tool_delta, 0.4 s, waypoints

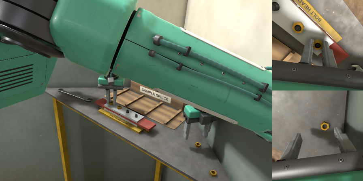R 249 496 637, 0 100 0, 98 0 19, 68. L -93 490 855, 0 100 -1, -100 0 9, 18. Base. Camera 1403, 2 45 89, 100 -4 0

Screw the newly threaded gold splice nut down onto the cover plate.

L499500500500499609496 B500500500
